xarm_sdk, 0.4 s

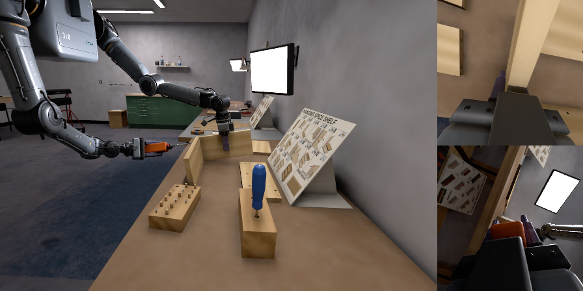R 318 135 913, 88 46 -12, -14 50 85, 46. L 644 110 935, 16 -1 -99, -5 -100 0, 22. Base. Camera 596 -861 1227, 1 96 -28, 100 0 2
right.set_servo_cartesian([317.5, 135.0, 912.5, 98.1, 30.6, 121.6])
right.set_gripper_position(416)
left.set_servo_cartesian([643.5, 110.5, 934.9, -179.9, -9.1, -2.7])
left.set_gripper_position(199)
base.move(0.0, 0.0, 0.0)

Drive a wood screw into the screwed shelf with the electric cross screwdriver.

right.set_servo_cartesian([324.2, 134.7, 914.5, 98.0, 30.7, 121.5])
right.set_gripper_position(326)
left.set_servo_cartesian([643.5, 110.7, 935.3, -179.8, -9.3, -3.1])
left.set_gripper_position(1)
base.move(0.0, -0.1, 0.0)
